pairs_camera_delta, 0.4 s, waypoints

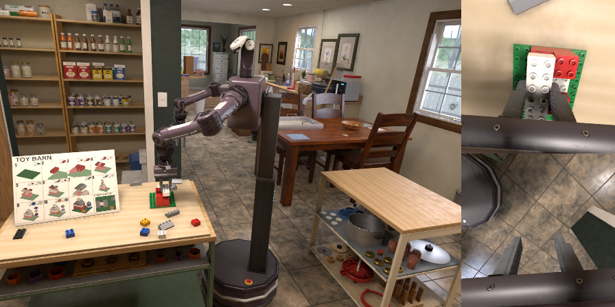R -348 -62 2123, -5 94 33, -88 -20 43, 44. L -326 177 1538, -6 94 33, -96 3 -26, 30. Base. Camera 789, 5 -94 -33

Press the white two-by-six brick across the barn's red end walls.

R: position x=+1 y=+0 z=+0 rotation rx=-0.2 ry=+0.1 rz=-0.2 | L: position x=-3 y=+12 z=+3 rotation rx=+0.0 ry=-0.1 rz=+0.1 grip=-30 | base forward=+0 left=+0 turn_left=+0.0
